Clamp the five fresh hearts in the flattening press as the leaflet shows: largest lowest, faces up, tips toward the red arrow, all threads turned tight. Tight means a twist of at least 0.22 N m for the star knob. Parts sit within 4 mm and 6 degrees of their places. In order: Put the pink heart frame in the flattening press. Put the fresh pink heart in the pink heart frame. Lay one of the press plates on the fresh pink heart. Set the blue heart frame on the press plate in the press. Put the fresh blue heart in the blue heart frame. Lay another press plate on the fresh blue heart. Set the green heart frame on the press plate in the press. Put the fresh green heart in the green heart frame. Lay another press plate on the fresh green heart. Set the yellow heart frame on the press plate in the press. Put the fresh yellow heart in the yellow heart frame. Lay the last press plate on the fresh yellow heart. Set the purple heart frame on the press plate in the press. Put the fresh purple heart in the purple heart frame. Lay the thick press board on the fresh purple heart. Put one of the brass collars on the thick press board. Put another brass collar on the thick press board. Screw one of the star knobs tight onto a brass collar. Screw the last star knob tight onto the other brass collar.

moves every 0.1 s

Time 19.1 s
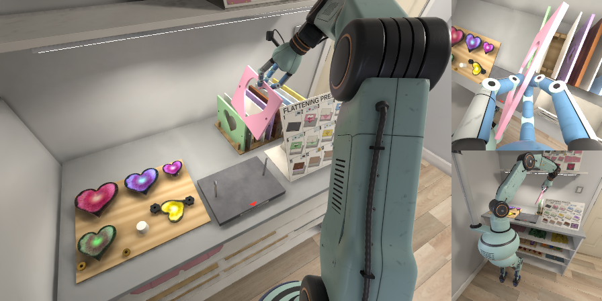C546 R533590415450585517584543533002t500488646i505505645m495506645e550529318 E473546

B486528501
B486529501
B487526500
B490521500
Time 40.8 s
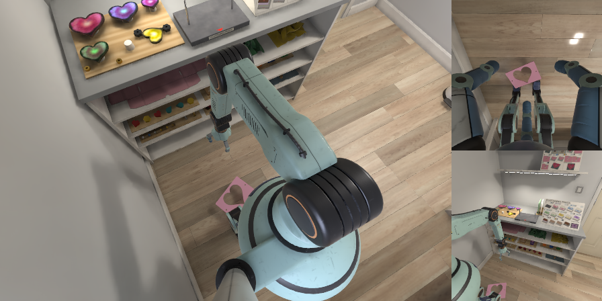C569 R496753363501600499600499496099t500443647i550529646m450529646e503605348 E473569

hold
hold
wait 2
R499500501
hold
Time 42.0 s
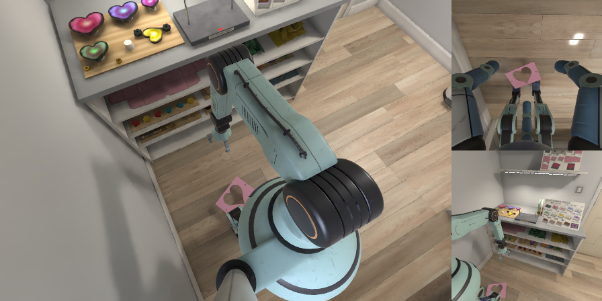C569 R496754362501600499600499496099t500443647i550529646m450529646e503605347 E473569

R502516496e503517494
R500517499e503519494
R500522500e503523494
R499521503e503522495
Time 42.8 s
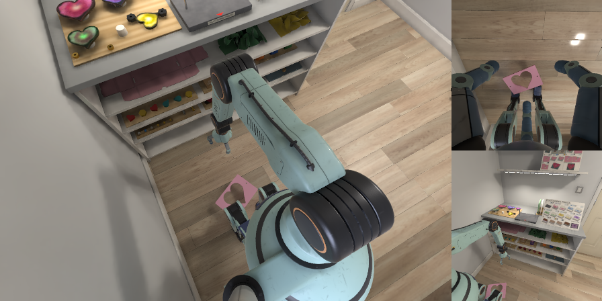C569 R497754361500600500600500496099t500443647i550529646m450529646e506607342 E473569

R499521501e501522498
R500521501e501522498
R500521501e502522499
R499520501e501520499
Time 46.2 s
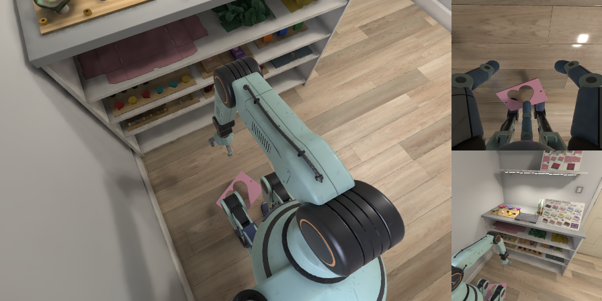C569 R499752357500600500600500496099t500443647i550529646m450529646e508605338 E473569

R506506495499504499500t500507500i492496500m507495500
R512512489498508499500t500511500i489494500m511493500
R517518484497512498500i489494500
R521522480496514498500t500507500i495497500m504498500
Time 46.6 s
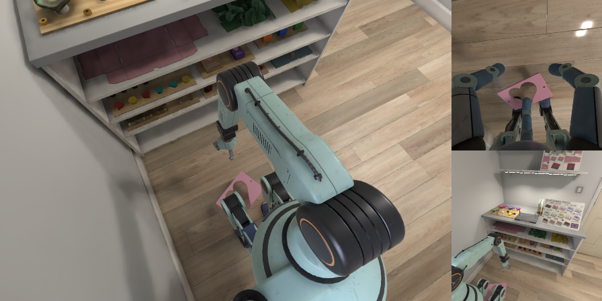C569 R503757353502600497599497485079t500452647i541524646m459524646e509610338 E473569

R523524479496515498500i496497500m504498500
R523524479496516497500t500504500i497498500m504498500
R523523479496516497500i495497500m505497500
R523523479497516497500t500511498i486492497m514492497
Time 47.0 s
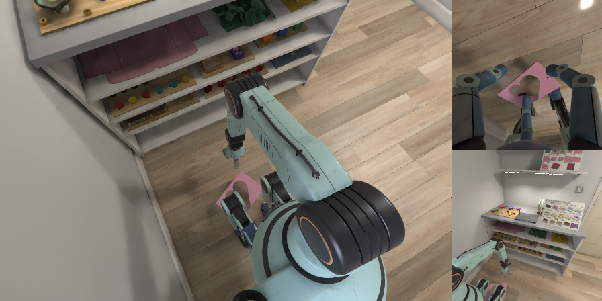C569 R515769342505599489591491459068t500457647i536521646m464521646e514619337 E473569

R523525479496516497500t500505499i495497499m505497499
R522527479496515497500t500499500i502501501m498501501
R520532480497512498500t500495501m493504502
R516537483498509499500i505503501
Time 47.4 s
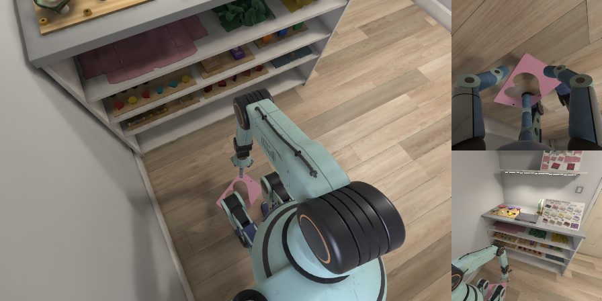C569 R524782333505598482580485442065t500458647i535520647m465520647e520632335 E473569

R509534488499505499500t500499500
R504526493
R501514497
hold
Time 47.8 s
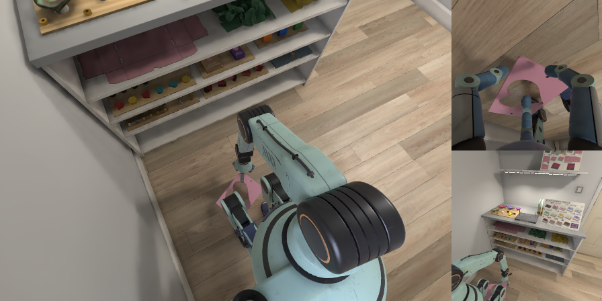C569 R526791330506598481578484440067t500458646i536521646m464521647e524644330 E473569

hold
R500500500
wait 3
R500501500
hold
hold
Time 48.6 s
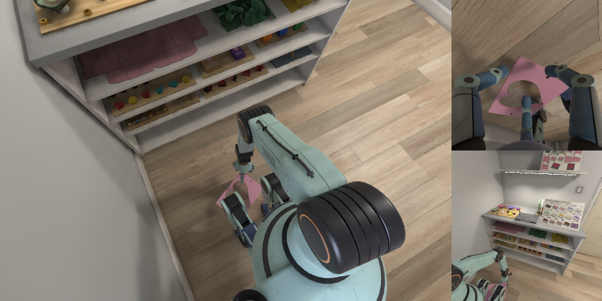C569 R526792330506598482578484440067t500458646i536521646m464521647e524644329 E473569

hold
R500508497502501501500
R500515495504501501500
R501515496504500501500
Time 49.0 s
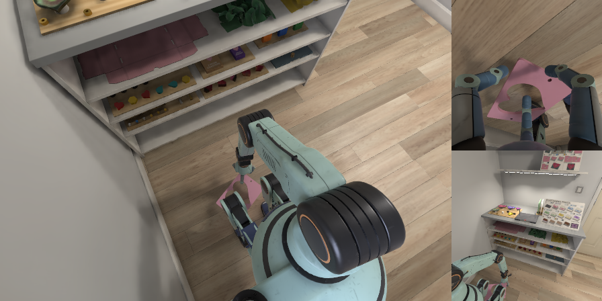C569 R526795329505599484578487439067t500458646i536521646m464521647e524647327 E473569

R500512498
R500511498501500501500
R500509498
R501507499
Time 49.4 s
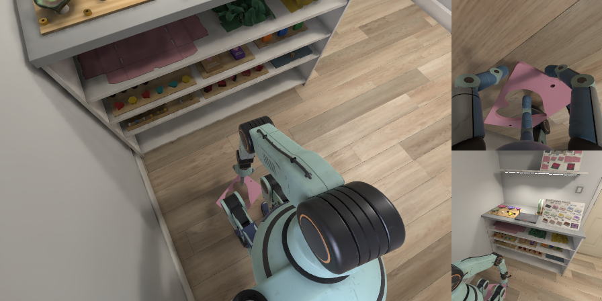C569 R526800328504599486578489439067t500458646i536521646m464521647e526652324 E473569

R500506500
R500504499
hold
hold
Rt500505500i496498500m505497500
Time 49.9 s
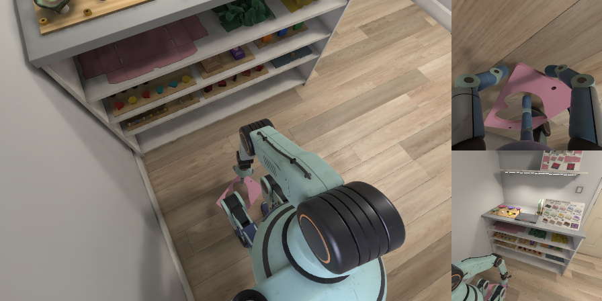C569 R526801328504599486578489439067t500458646i536521646m464521647e526654323 E473569

hold
Rt500505500i496498500
R500500501501500500500t500506499i493496499m508496498
R498499505502499500500t500501500i499500500m501499500
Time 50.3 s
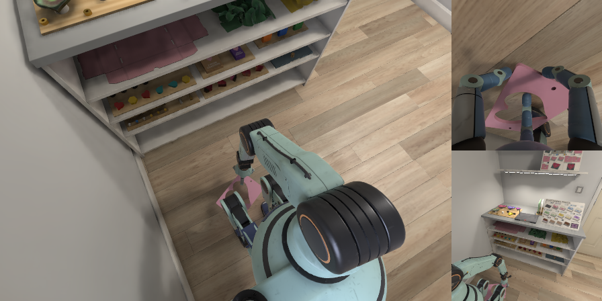C569 R526801328504599487578489439054t500465646i531518646m471517646e526653323 E473569

R496499508503498501500i499500500m499500500
R496499509504497501500i502501501
R496499510504497501500i501500500m499500500
R496499510504497501500
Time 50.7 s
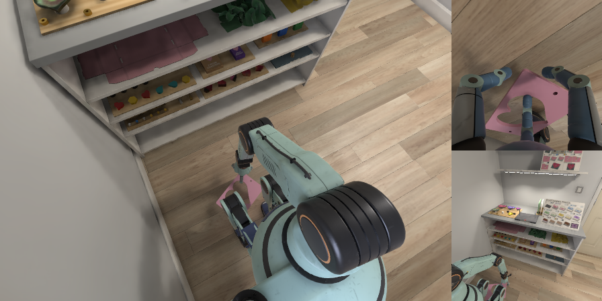C569 R524801332503600492581494442060t500464646i531518647m465522647e525652323 E473569

R496500511504497501500m503496500
R496500511504498502500m505495499
R496500510505498502500m505494499
Rm506493499
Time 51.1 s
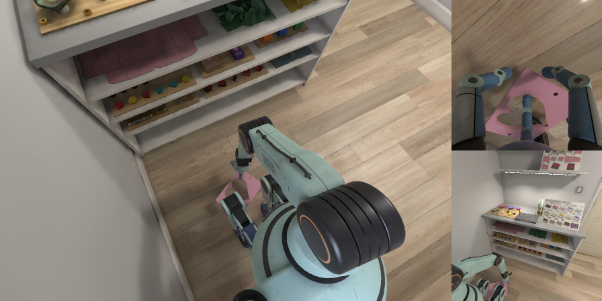C569 R523800336501600498583498445058t500464646i531518646m466520647e525652324 E473569

R499501502m505495499
Rm506495499
hold
hold
hold
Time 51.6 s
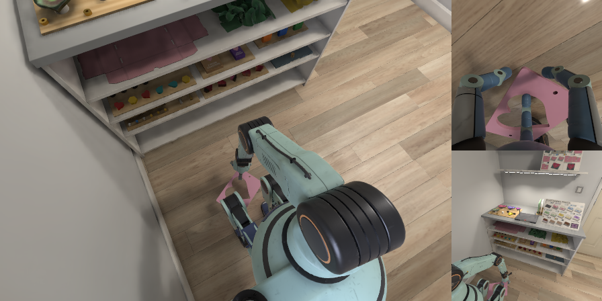C569 R522800337500600498583499445057t500464646i531518646m467518646e525652324 E473569

R500500501t500497500i503502500m503498500
R500499500m502498500
R501500497499500499500t500497500m502499500
R503502493497501499500m501499500
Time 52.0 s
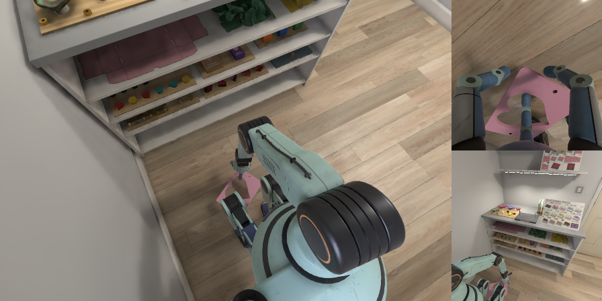C569 R523800336501600497583497444060t500461646i534520646m469517646e525652324 E473569

R504504494m500501500
R502505498m498502500
R500505500m497503500
R500505500
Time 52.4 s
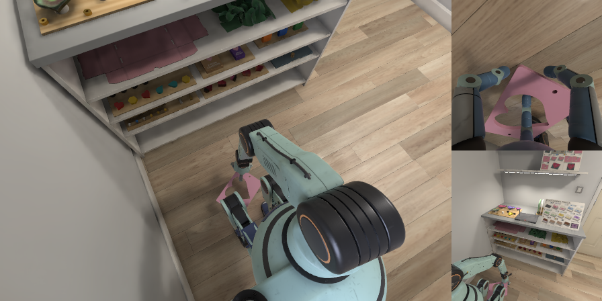C569 R523802335501600496583496444061t500461646i534520646m467518647e526654322 E473569

hold
R500501500
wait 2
Rt500505500i496498500m504498500
hold
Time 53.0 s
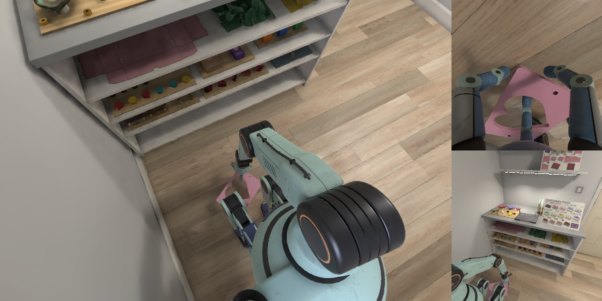C569 R523803335501600496583497444062t500461646i534520646m466519647e526655322 E473569

Ri496498500m504498500
Rt500505500i496498500m501499500
Rt500505500i496498500m499500500
Ri496498500
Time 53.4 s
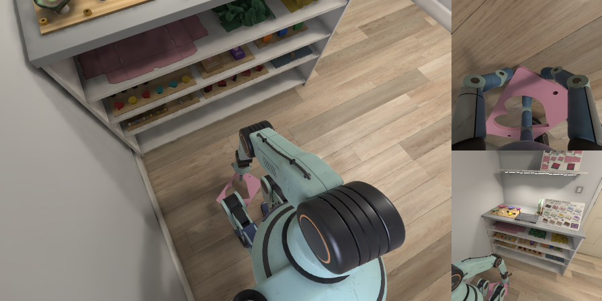C569 R523803335501600496583496444053t500467647i530517646m469518647e526655322 E473569

Rt500499500i499499500
Rt500510497i488493496m515492496
Rt500521492i475485488m527485489
Rt500529487i466480480m535480481
Ri467482481
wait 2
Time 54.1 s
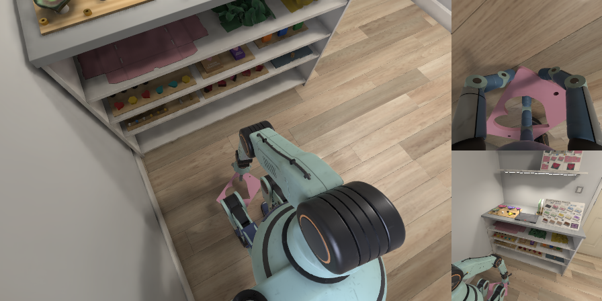C569 R523803335501600496583497444046t500471646i527515646m470517646e526655322 E473569

R500498500t500525488
R500496500m534480481
R500495500
R500495501
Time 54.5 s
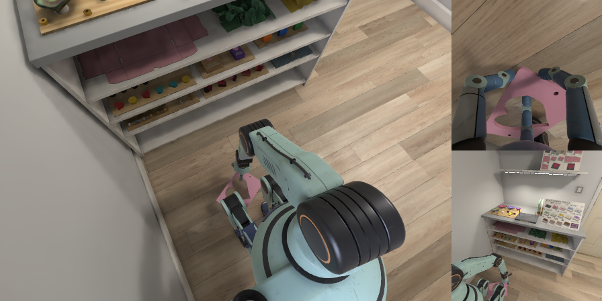C569 R524802335501600496583497444046t500471645i527515646m470517646e526653323 E473569

hold
R500499500
hold
hold
R498496501499497499500t500524489i467484481
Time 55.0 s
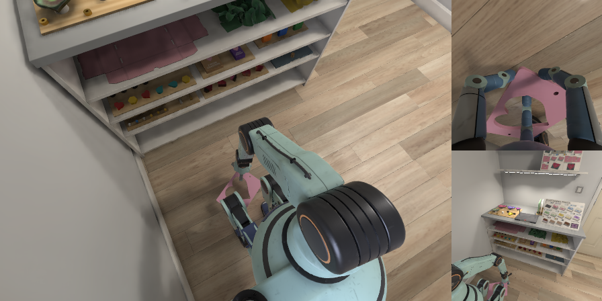C569 R523801335502600496583496444046t500471645i527515646m470517646e525653323 E473569

R496492502499494499500
R495494504499491500500
R494497506499489500500
R494499506499488499500
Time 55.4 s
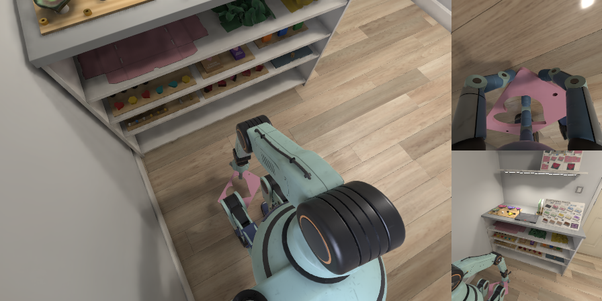C569 R521799337503600496590496457046t500472645i525516645m469516647e523651324 E473569

R494499506499488499500i469483483m537481480
R494499505499487499500
R494499504499487500500
R494499503498487500500
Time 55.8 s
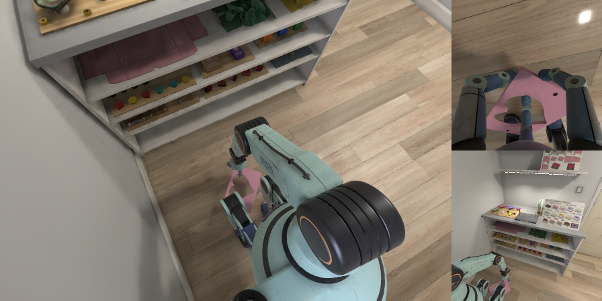C569 R519799339504600496597495476046t500472645i525516645m469517647e522651323 E473569

R494499503499488499500
R494499503499488499500
R495498502499487499500
R495498502499487499500
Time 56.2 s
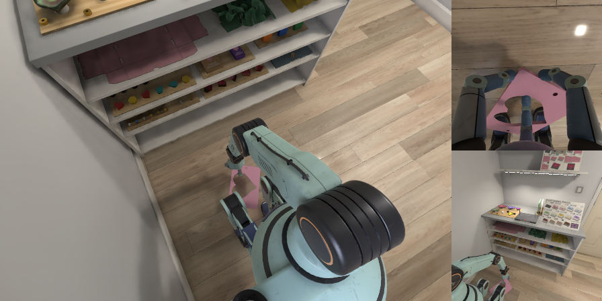C569 R517799340506600496600494493046t500472645i525516645m469517647e520652322 E473569

R495499501499489499500t500523490m537481479
R497499500499494500500
R499499500499498500500
hold
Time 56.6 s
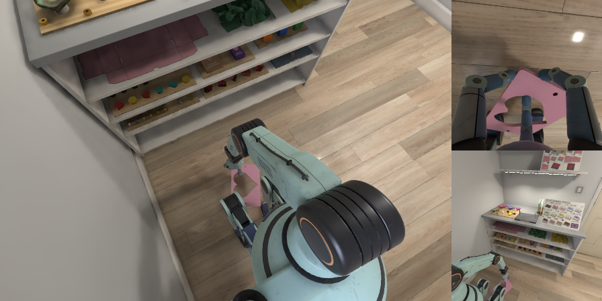C569 R515798340507600496600494503046t500472645i526515645m469517647e520652322 E473569

hold
R497503503498497499500
R494506506497494499500
R494506505497494499500
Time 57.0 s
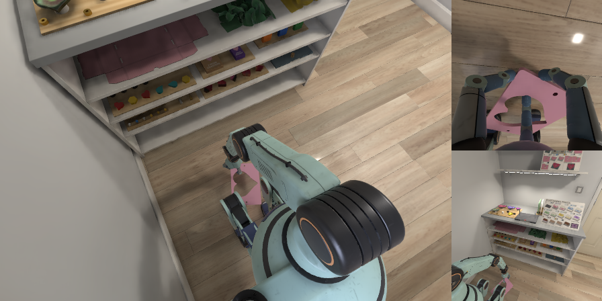C569 R514800342508600494599493509046t500472645i526515645m469517647e520655319 E473569

R495506503498495499500
R498505501
R500504500499499500500
Ri468484483m538481478
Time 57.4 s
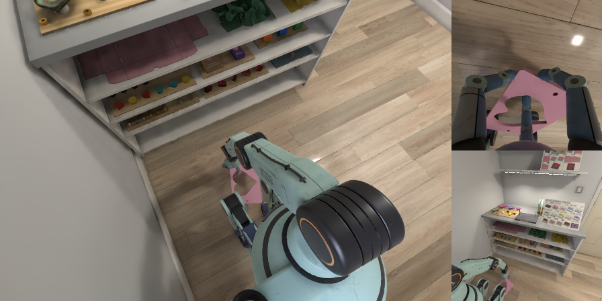C569 R513803342508599493599493513046t500472645i526515645m469517647e522661314 E473569

hold
hold
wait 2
R499495501
R497490503499502499500
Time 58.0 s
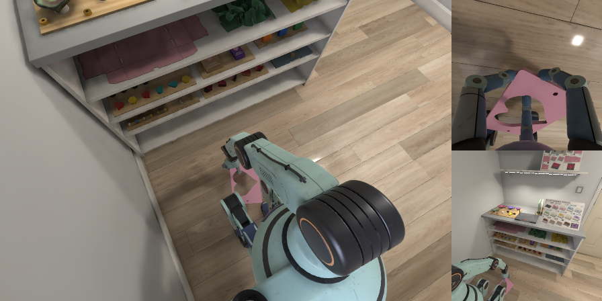C569 R513802342508599493599493513046t500472645i526515645m469517647e522660315 E473569

R492483509499505499500
R488478514499507499500
R489475519499510499500
R492474522499512500500
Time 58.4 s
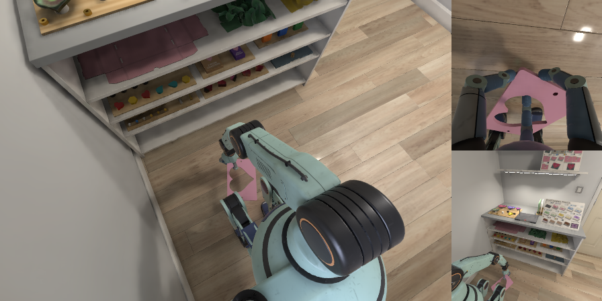C569 R508793348508599493600493502046t500472645i526515645m469517647e518651321 E473569

R496475524499513500500
R499475526499515499500
R501476525499515499500
R502476525499515500500t500522491i468485483m537482478
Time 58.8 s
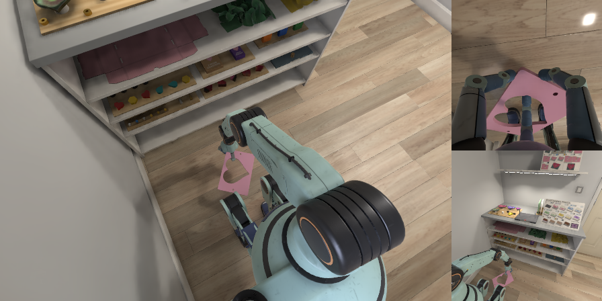C569 R507784358506599491598493483046t500472645i526515645m469517647e518643328 E473569

R504477524499516500500
R504477523499516499500
R505477521499515499500
R506476520499515500500
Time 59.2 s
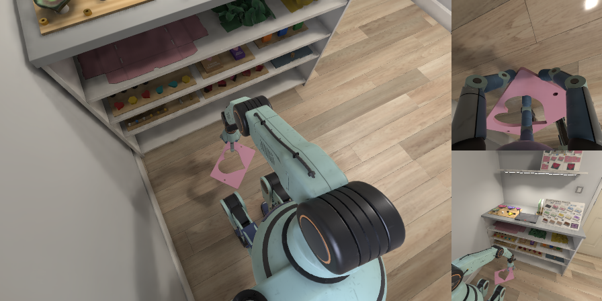C569 R509773369504599490590492458046t500472645i526516645m469518647e521636333 E473569

R507476519499515500500
R509474518499515500500
R511473515499515500500
R512471514499514500500
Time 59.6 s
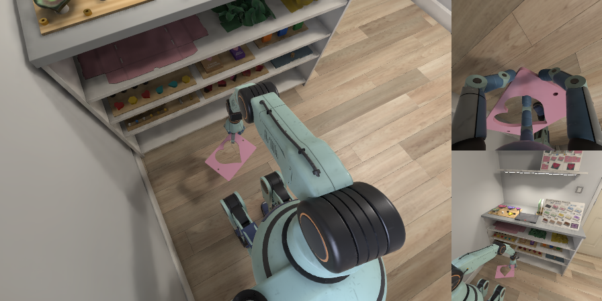C569 R513762377501599490578493438046t500472645i526516645m469518647e524626339 E473569

R512472511499512500500
R511476508499510500500
R507486505499506499500
hold
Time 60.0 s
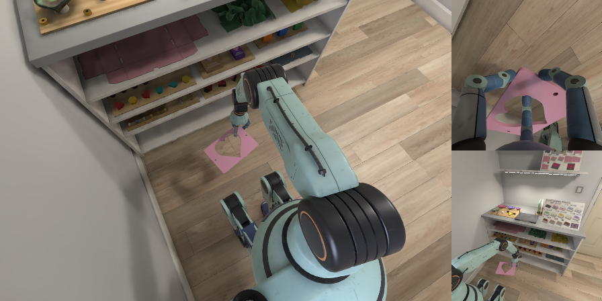C569 R517752381500599490568493427046t500472645i526516645m469518647e526616343 E473569

R500500500499500500500
hold
hold
hold
R500496500499500501500e501497499
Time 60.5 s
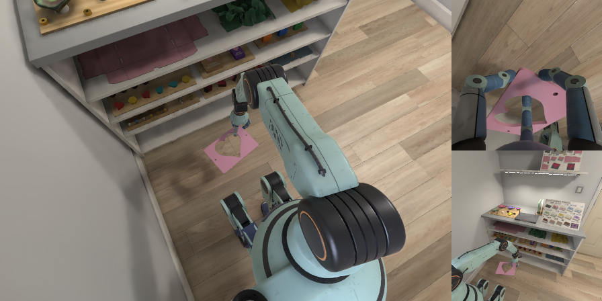C569 R517752381500599489568492427046t500472645i526516645m469518647e526616343 E473569

R499491500e502492498
R499486500e502488497
R500482500t499521492i468486483m538482477e501484497
R500477500e501478498
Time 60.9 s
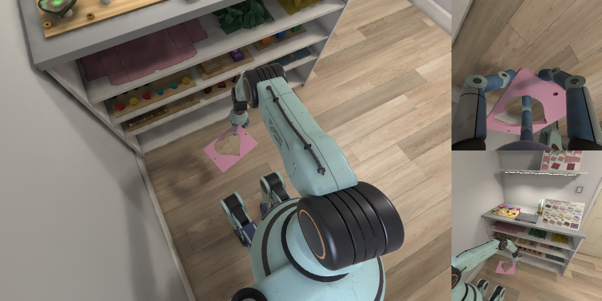C569 R516751383499599489568493427046t500472645i526516645m469518647e526616343 E473569

R500479500e501480498
R500484500e501486497
R500486500e501488497
R500484500e501486498
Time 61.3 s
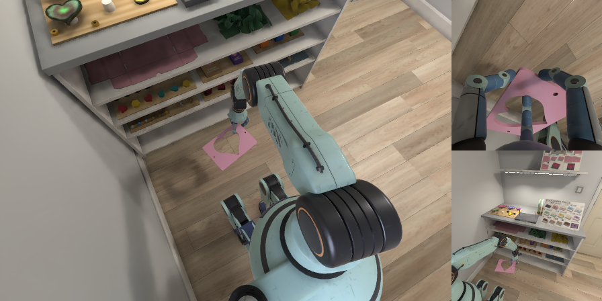C569 R515751384499599489568493427046t500472645i526516645m469518647e525616344 E473569

R500484501e501485498
R500485501e501486498
R500486500e501487498
R500484500e501484499
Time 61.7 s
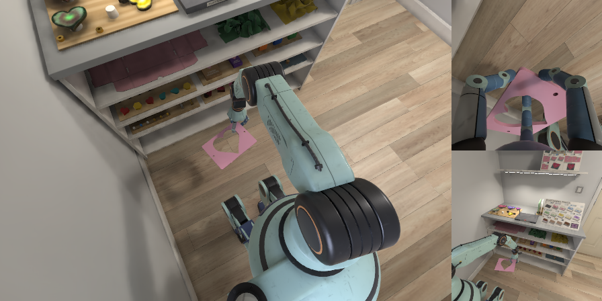C569 R515751386499599489568493427046t500472645i526516645m469518647e525616345 E473569

R500484500e501484500
R500486500e501486500
R500486500e501486500
R500486500e500485500
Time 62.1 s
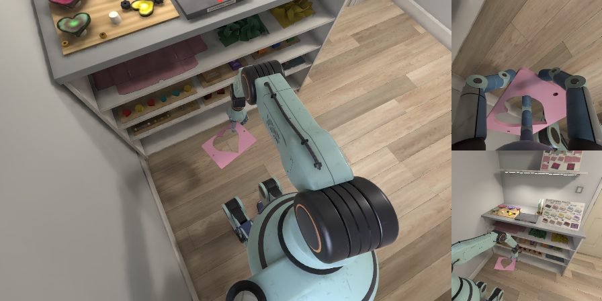C569 R514750386499599489568493427046t500472645i526516645m469518647e525615346 E473569

R500488501e500488500
R500490500e501490500
R500489500e500488500
R500490500e500489500
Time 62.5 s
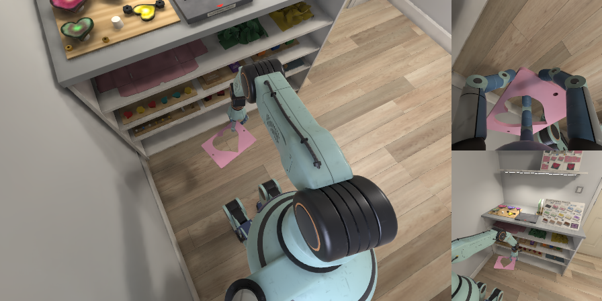C569 R514750387499599489568493427046t500472645i526516645m469518647e525614346 E473569

R500490500e500490500
R500489500e500488500
R500488501e500488501
R500490500t499520492i469486484m538482476e500490501
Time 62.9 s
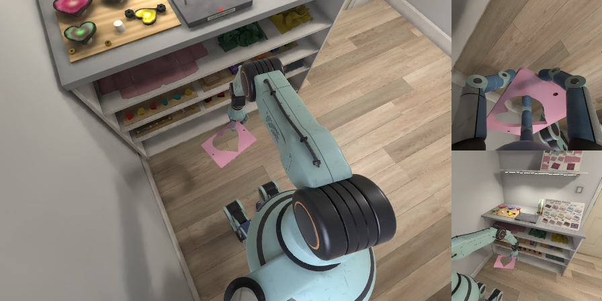C569 R514749387499599489568493427046t500472645i526516645m469518647e524614347 E473569

R500492500e500491500
R499494500e500494500
R499493500e500493500
R500490501
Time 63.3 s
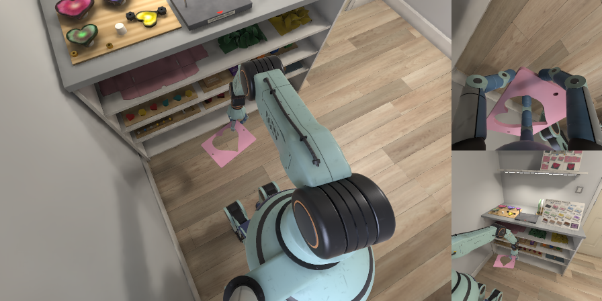C569 R514749387499599489568493427046t500471646i526516645m470518646e524614348 E473569

hold
hold
R500498500
Re500498499
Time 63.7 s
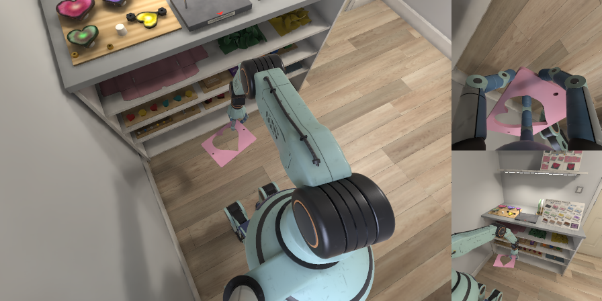C569 R514748387499599489568493427046t500471646i526515645m470518646e524613348 E473569

R500496500
hold
hold
Re500499499
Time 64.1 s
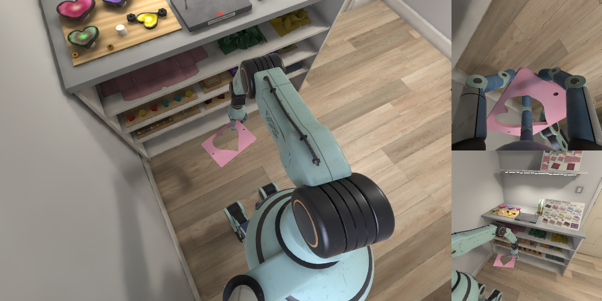C569 R514748387499599489568493427046t500471646i526515645m470518646e524613348 E473569

R499497500
hold
R500499500e501499499
R500492501
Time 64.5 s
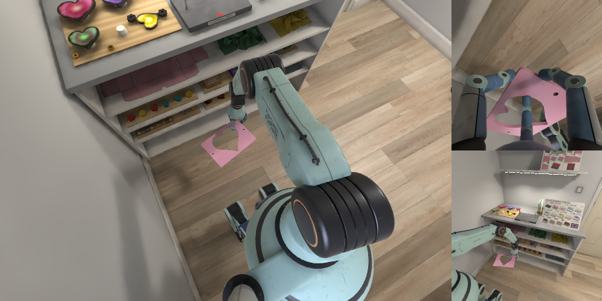C569 R514749388499599489568493427046t500471646i526515645m470518646e524613348 E473569

Rt499520492i468487484
hold
hold
hold
